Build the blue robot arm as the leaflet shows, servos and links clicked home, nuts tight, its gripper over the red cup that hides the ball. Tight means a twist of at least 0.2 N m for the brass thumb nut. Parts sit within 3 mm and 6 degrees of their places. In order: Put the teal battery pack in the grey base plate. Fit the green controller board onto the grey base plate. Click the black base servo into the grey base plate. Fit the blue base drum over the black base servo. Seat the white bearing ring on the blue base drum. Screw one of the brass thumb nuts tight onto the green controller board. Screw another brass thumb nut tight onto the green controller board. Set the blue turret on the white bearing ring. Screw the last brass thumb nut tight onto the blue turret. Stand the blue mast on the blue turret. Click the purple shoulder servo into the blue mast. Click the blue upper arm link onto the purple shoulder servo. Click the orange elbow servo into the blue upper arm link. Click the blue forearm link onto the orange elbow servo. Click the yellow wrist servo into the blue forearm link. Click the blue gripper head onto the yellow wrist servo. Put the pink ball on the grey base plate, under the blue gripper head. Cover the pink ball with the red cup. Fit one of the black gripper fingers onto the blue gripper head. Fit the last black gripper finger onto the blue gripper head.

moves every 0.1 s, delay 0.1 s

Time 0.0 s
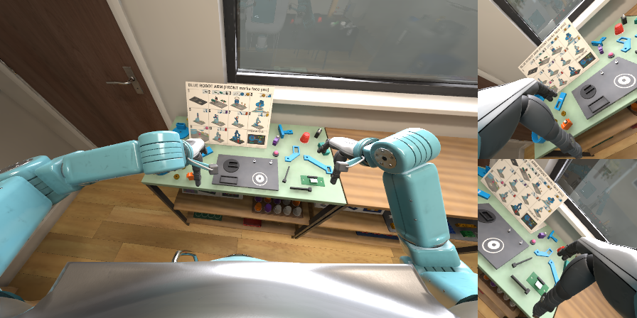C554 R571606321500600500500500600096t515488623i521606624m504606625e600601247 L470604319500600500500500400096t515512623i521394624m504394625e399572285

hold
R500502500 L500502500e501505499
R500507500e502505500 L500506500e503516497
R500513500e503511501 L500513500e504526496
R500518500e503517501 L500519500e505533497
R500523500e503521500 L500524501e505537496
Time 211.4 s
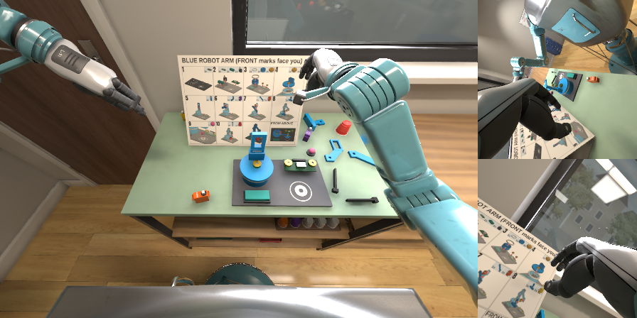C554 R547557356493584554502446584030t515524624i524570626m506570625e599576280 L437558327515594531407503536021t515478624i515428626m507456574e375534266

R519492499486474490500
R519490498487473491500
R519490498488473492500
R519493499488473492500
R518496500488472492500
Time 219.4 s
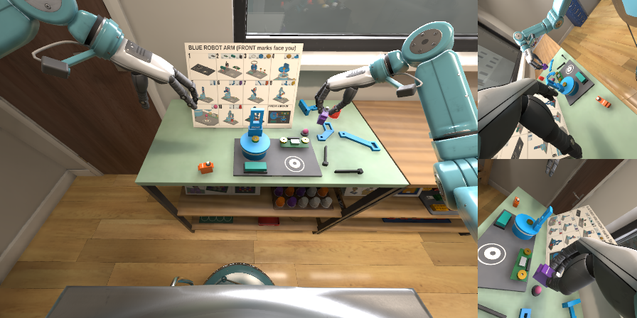C554 R570579356496600507411493545014t515531624i524560625m506561625e606564282 L457560335497598518401499489096t515512623i524394624m507394625e385530279

hold
hold
hold
R501484494505497501500 L508500503498495501500t500490502i500505501m500505500
R503467487510495501500 L515499506497490501500t500485502i500510501m500510500
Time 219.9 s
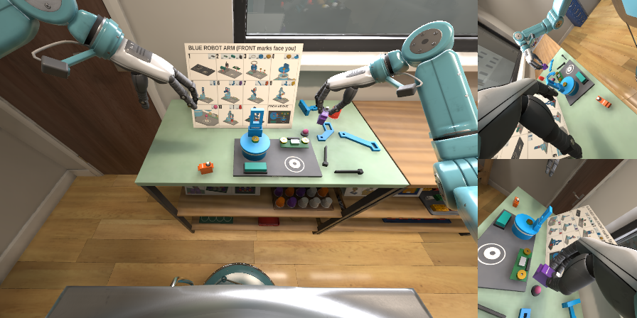C554 R570577355496599510410492543014t515531624i524560625m506561625e607564282 L458560336496598517401498487096t515510624i524396625m507395625e386530280

R505460485512494502500 L518499508496488502500t500485501i500512501m500512500
R504462484513493502500 L519499509496488502500t500489500i500511500m500512500
R502470480517492502500 L523500511495486502500t500492500i500511500m500512500
R501482474522491502500 L527500512494483502500t500496500i500502500m500503500
R498498470526489502500 L532499514493480503500t501484499i499507500m500508499
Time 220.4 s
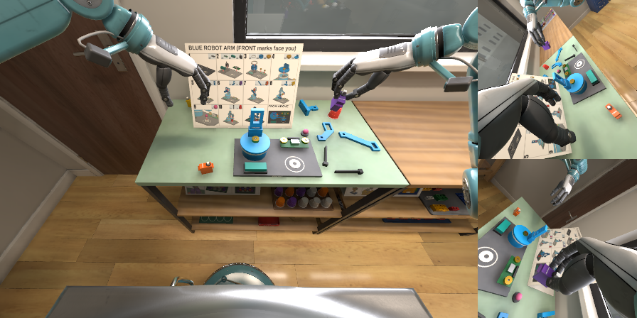C554 R571560346490592538406478527014t515531624i524560625m506561625e616564272 L469560340489599505408492463064t515492625i524413626m507413625e397526288

R493512467529488501500 L536498516493477504500t500499500i500503500m500503500e540481520
R483527468529490498500 L538499516492475505500t500490499i500507500m500508499
R474537470529492496500 L539499516492474505500t500506500i500499500m500499501
R460537475529493495500e481548454 L540501515491473504500
R449528480529494493500e472544466 L541502514492471504500t500507500m500497500
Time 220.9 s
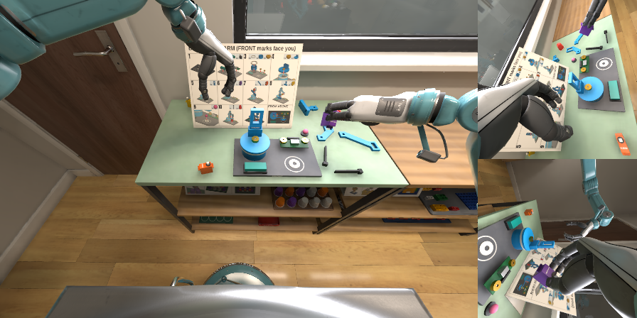C554 R559572332483561578403477497014t515531624i524560625m506561625e616586245 L489559348484597483434477428056t515488625i524416626m507416626e422518299

R443507486527496493500e470534487 L537502511493471503500
R441487491526497494500e468527506 L532502507494473502500
R439480495526498495500e460527515 L529503505495474502500
R439483498527499496500e452528511 L528502504496473502500
R446503502525500498500 L527502502497475501500
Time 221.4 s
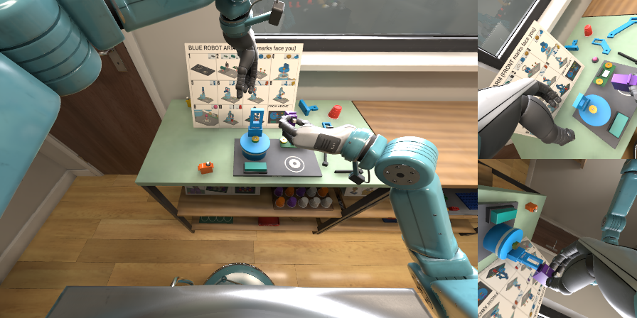C554 R528566328484518597401492485014t515531624i524560625m506561625e596602245 L507561351493593465478464409060t515491624i523415626m507415625e449515300

R455526506522501498500 L523503499498478501500e534508496
R471541512514501498500 L515508497499485501500e519510499
R486543517507500499500 L508512495500492500500e502506501
R495530518 L503514494
R499513514 L500512495
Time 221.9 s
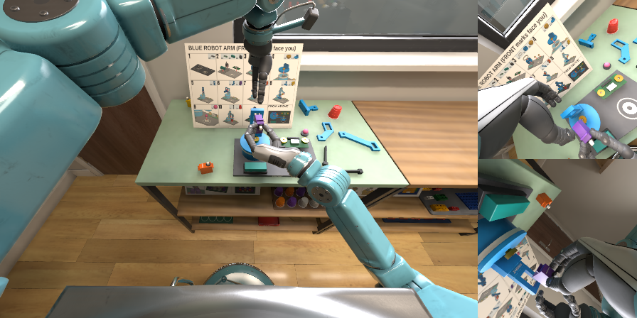C554 R515581335485495599401498485014t515531624i524560625m506561625e589607240 L514565350501593462501462407060t515491624i523415626m507415625e457519299

R500503508 L499507497
L500503499
hold
hold
R500502503501501500500
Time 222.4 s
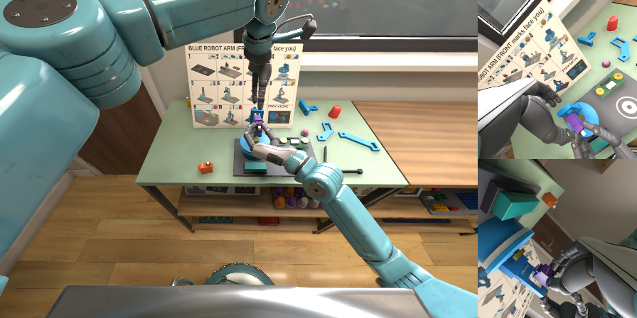C554 R515582337485495599401498485014t515531624i524560625m506561625e589606242 L514567349501593463500463407060t515491624i523415626m507415625e455520300

R500502506t502521492m500492497
R500502506
R500501505
R501501503500501500500
R502502501
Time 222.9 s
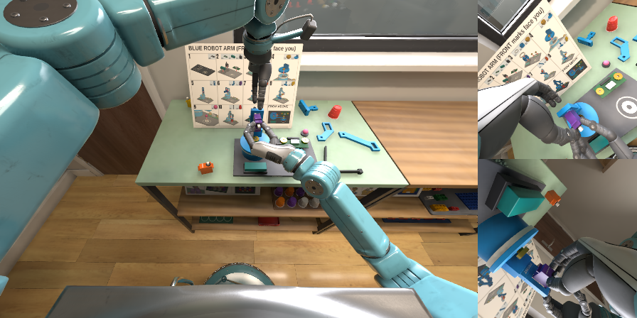C554 R515583339486494599401498486014t515531624i524560625m506561625e589606243 L514567349501593463500463407060t515491624i523415626m507415625e455520300

R500501501499502500500
R499500503498505500500
R497499504497506500500
R497499504497506499500
R498499503497505499500
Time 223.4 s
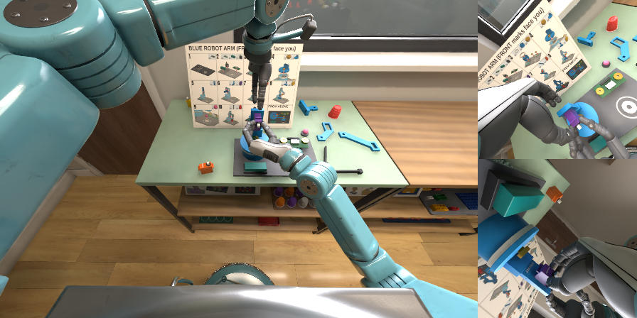C554 R514583341494497600400498494014t515532624i524560626m506561625e579610241 L514567349501593463500463407060t515491624i523415626m507415625e455520300

R499499503498504500500
hold
R500500501499501500500
hold
hold
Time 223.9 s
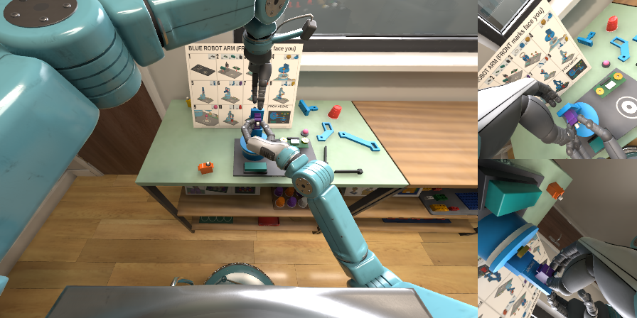C554 R514582341497500600400498497014t515532624i524561626m506561625e575611241 L514567349501593463500463407060t515491624i523415626m507415625e455520300

R500500503t503524491i497486495m499489496 L500503499
R500500507t504531487i497482493m499486494 L500506498499500501500
R500500509t504532486i497482493m499486493 L500508497
R500500508499500501500 L500509497
R500500506 L500507497
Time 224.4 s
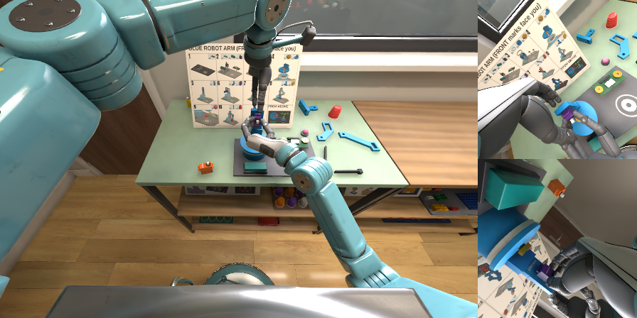C554 R514582344497500600400497497013t515532624i524560625m506561625e575610243 L514570348500592462501462408060t515491624i523415626m507415625e455521300

R500500505 L500505496
R500500506 L500504495
R500500507 L500503495
R500500508 L500503494i500501500
R501500510 L500504493i500503500
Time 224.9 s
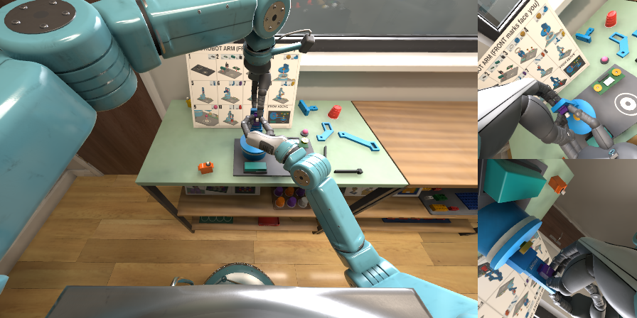C554 R514582346497501600400497497013t514532624i524560625m506561625e575610246 L514571346500593463501463407063t515491624i524412625m507412625e452521301

R501500513 L501505492m500504501
R501500514e497499510 L501507491i500507500m500506500e496507502
R501501515 L501507491i500509500m499509500e496508502
R501501516 L501508491i500511500m499511500
R500501502500500500500 L500501502500500500500i500513500m499513500
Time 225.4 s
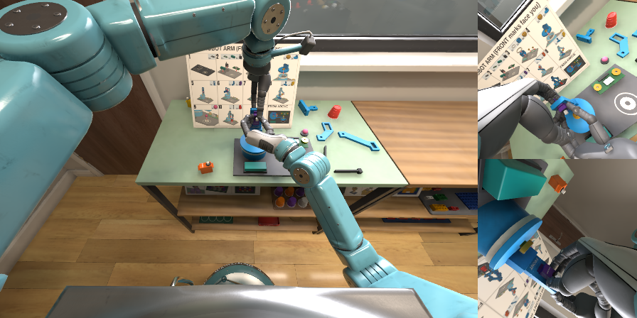C554 R513582347497501600400496497013t514531624i524559625m506560624e574610246 L513571345501594465501465406068t515491624i524408625m507407625e450522302

Li500515500m499515500
Li499513500m499513499
Li499510500
hold
Lm500509499
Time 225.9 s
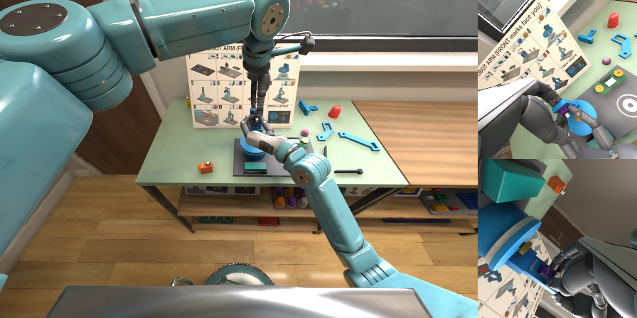C554 R513582346497501600400496497013t514531624i524559625m506561624e574610245 L513571346501594466502466406060t515491624i524416625m506416626e450522301

R501501506 L501501497497501500500
R502501508500501499500 L502502497494502500500
R502501506 L502502499i499508500
R502501503 L502501502497501501500
R501501501 L502498502
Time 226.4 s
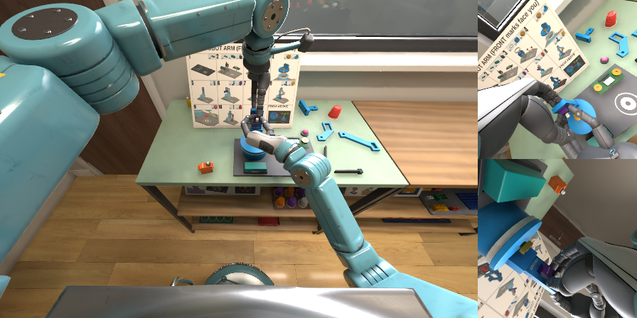C554 R514582346497501600400497497013t514531624i524560625m506561624e574610245 L514571347500592462500462408057t515491624i524418625m507418626e454523301

R501501500 L501494501
R501501500 L501494500499500500500i499504500m499504499
R501501500500500499500 L501497500i500501500m499501499
Li500495500m500499499
R500501501 Li501493500m500498500
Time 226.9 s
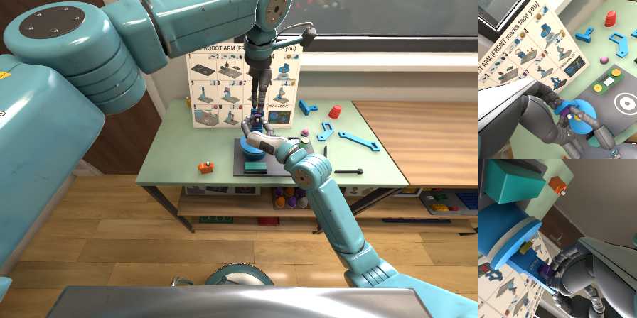C554 R514582346497501600400497497013t514532624i524560625m506561624e574610245 L514570347500592460500460408054t515491624i523422626m506422624e455522301

Lm501496501
Rt503522493i498489496m500490496 L500498500m501495501
Rt501505499i499497499m500498499 L500494501
R500501500500500501500t500499500i500501500m500501500 L500488501i500499500
R500501500500500500500t500499500i500501500m500501500 L500482500
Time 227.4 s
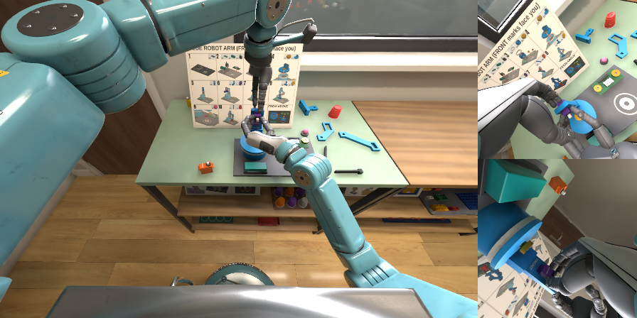C554 R514582346497501600400497497016t514530624i524561626m506562625e574610245 L514567347500592460500460408059t515491624i524416625m507416625e456521300

R500501498t500499500i500502500m500502500 L499478500
R500500493t500498500i500502500m500502500 L498477501
R501500486t501494500i500508500m500507500 L497480500
R502500478t501489500i500513500m500512500 L494486500
R505502476498501501500t501486500i500516500m500516500 L490492500
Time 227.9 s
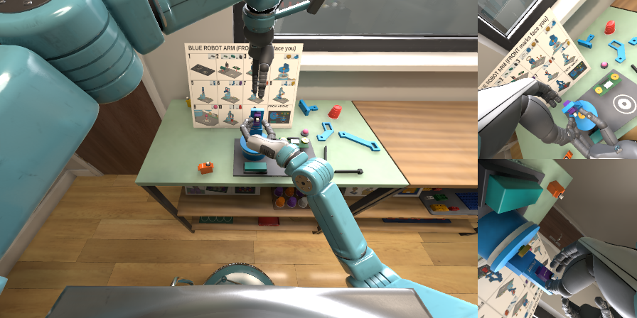C554 R514582340497501600400497497031t515523624i524570626m506570625e575611240 L512556347500592461500461408060t515491624i524416625m507416625e457516299

R513507482492502504500t500488500i500512499m500512500e499503477 L487494500
R524511493486503507500e502501485 L487495500
R537515508479505511500t500497500i500503500 L488495500
R546518521474506513500 L488496501
R550517529472506513500 L489496501
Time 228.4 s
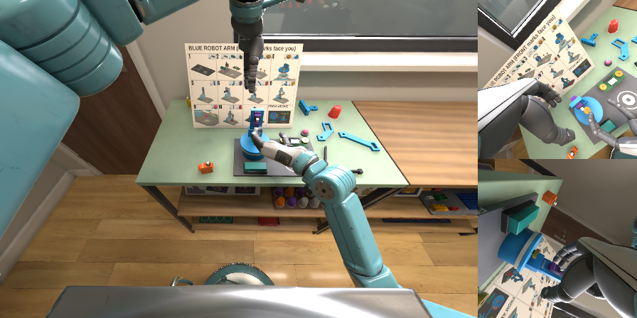C554 R529590339502530595402483507055t515512624i524582625m506582625e579611236 L506554348500592461500461408060t515491624i524416625m507416625e450515300

R551515532472507512500e516490534 L489496501
R552512533472508511500e514487538 L489495500
R553509533472509511500e516482541 L488495500
R553506532472510510500e517477544 L488495500
R552506531472511509500e516473544 L488496500
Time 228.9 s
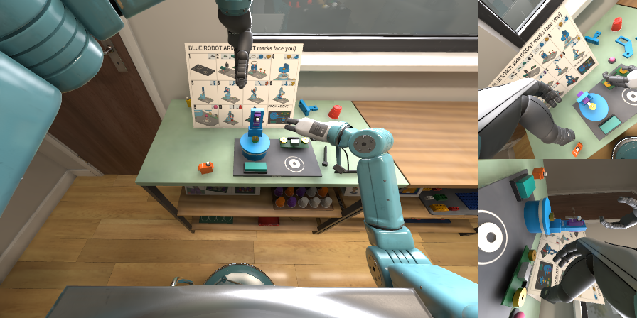C554 R557598355503574568409473533055t515512624i524582625m506582625e588602257 L500551348500592461500461408060t515491624i524416625m507416625e444514300

R549506528472512507500e514470543 L488496500
R546505524472512506500e512466541 L488495501
R544506520472512506500e509463539 L490496500
R542507518473513506500 L490496500
R536508515476512505500 L490496500
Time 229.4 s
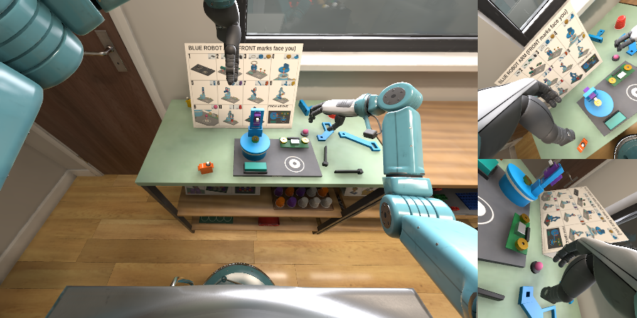C554 R581602366501598522423487562055t515512624i524582625m506582625e593584278 L494549348500592461500461408060t515491624i524416625m507416625e439513300

R528509511481509504500 L489495501
R517512506488506502500 L490496500
R508514502494503501500 L492497500
R503514501 L494498500
R501511500 L496498500
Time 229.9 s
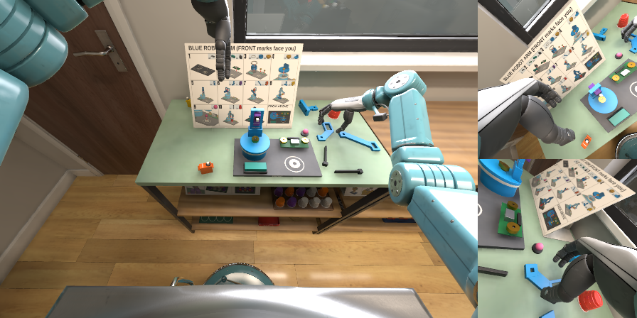C554 R590608368497600502429497571055t515512624i524582625m506582625e593573286 L489547348500592461500461408060t515491624i524416625m507416625e435513299

R500506500
R500502500
hold
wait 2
R500504498t500502500i500499500m501499500
R500508496t500506500i500495500m501495500
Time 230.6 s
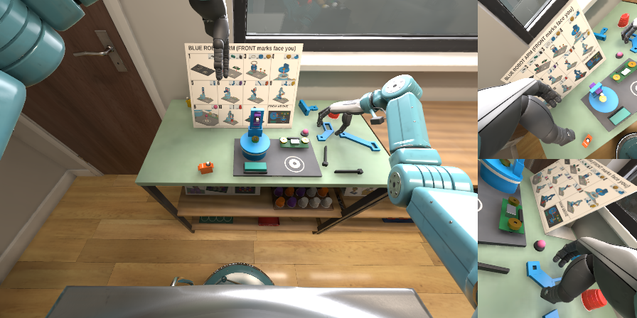C554 R590610368498600502429497571055t515512624i524582626m506582625e593575285 L489547348500592460500460408060t515491624i524416625m507416625e435512299

R501511496
R501512498t500505500i500495500m500495500
R500511500t500504500i500495500m500495500
R499507501t500504500i500495500m500495500
R500504500t500504500i500494500m500496500
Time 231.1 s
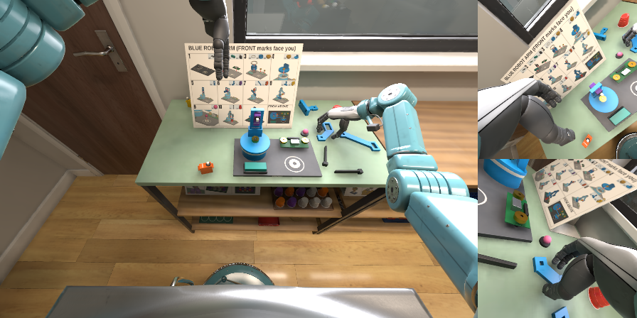C554 R590616367498600502429497571039t515519624i524574626m507573625e593577284 L489547348500592460500460408060t515491624i524416625m507416625e435512299

R500501500t500504500i500494500m500496500
Rt500504500i500494500m500496500
Rt500505500i500494500m500496500
Rt500505500i500494500m500496500
Rt500505500i500494500m500496500
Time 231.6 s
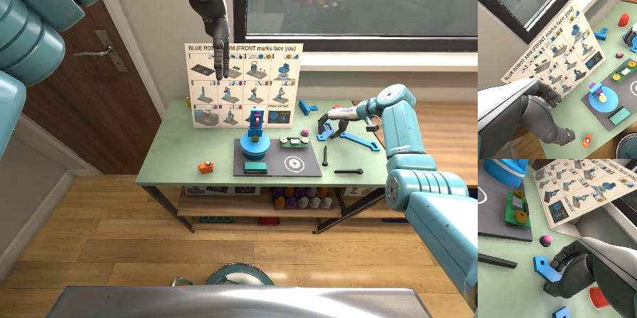C554 R590616367498600502429497571027t515524625i524565626m507567625e593577284 L489547348500592460500460408060t515491624i524416625m507416625e435512299

R500501500501500500500t500505500i500494500m500496501
Rt500501500i500499500m500495501
Rm500495500
R500502500t500503499i499497499m500498499
R500501500t501510498i499493498m499497498 Lt500503500i500498500m500497500
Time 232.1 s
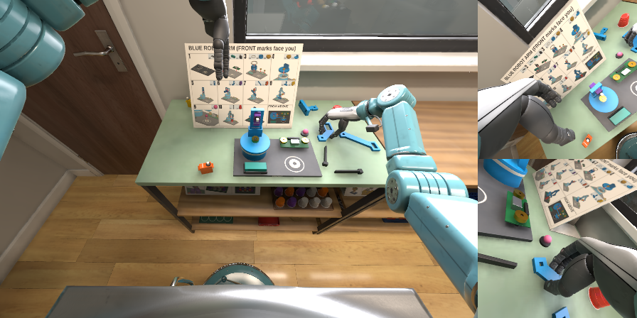C554 R590616367498600503429497571023t515524625i524562626m507562626e593577284 L489547348500592460500460408060t515491624i524416625m507416625e435512299

R500497500t501517496i498490497m499494497 L501502501500500498500t500507500i500493500m500492500
R500491500t502522494i498489497m499491497 L502505501501500496500
R500483500m500492497 L503509501502500493500
R498477499501500500500 L505512502502500489500
R491474497506500500500m500491496 L507514503503499485500
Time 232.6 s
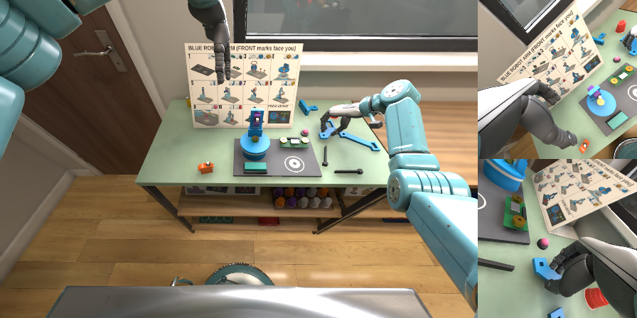C554 R590609367498600503429496571020t515526624i524561626m507562626e594576284 L491550348509592463496463407073t515497624i524409626m507409625e430516300

R482475493512499500500 L507516502505497484500
R471481488520499499500 L506515501506496484500e472515498
R462485484526498499500 L506513500506496485500e473515496
R457488480529497500500 L505512500506496487500
R455488479530497501500 L505512499506496488500
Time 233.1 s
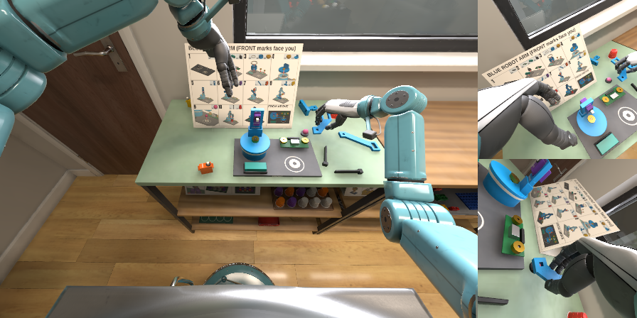C554 R574599362499592540427472563020t515526624i524561626m507562625e592594267 L495558349535590473493474404074t515497624i524409626m507408625e417525299

R454487478531498501500 L504512499506495487500
R453485476531498501500e469533453 L503512499506495487500
R452483475531498501500e466528452 L503513499506496486500
R452482474532498501500e479519452 L503514498506496485500
R452482471531499501500e487512452 L502515498506496483500
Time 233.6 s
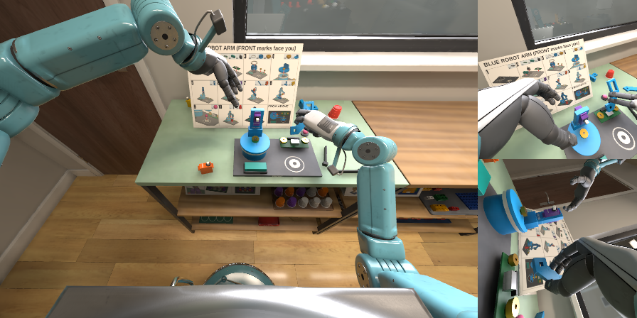C554 R549589351496556583426442535020t515526624i524561626m507562625e578610243 L498564349558580487497487401074t515497624i524409626m507408625e406535295

R451482469531500501500e496506457 L502516499506497482500
R450481468531501501500e500503465 L501517499506497481500
R452483468529501500500e504500475 L500517499505497480500
R459487474524502500500e505499489 L501516500504498482500
R469492484519502500500e507499502 L504514500503498485500
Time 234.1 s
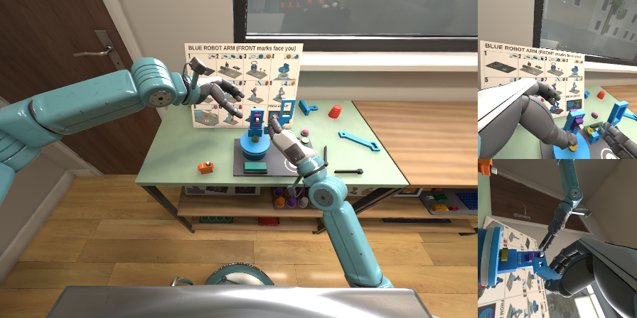C554 R525578335498508600427431504020t515526624i524561626m507562625e576612227 L500572349582557498499497400074t515497624i524409626m507408625e398552289

R481497500512500499500e506499513 L510512500502499491500
R494500514 L514511500501500496500
R499500517 L514508500
R500501514 L511507500
R500500508 L506504500
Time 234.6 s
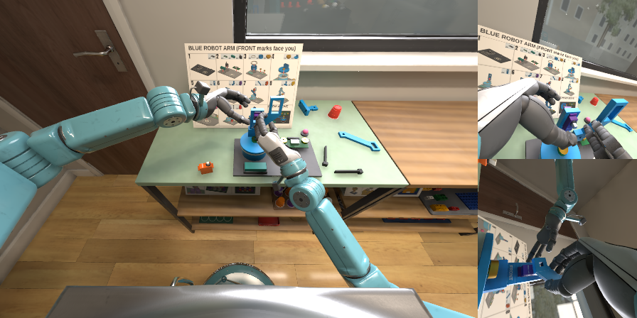C554 R520577339498497600427432497020t515526624i524561626m507562625e577611234 L506576349587550499499500400074t515497624i524409626m507408625e401560289

hold
hold
hold
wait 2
R500498499500499501500
R500496497499499501500
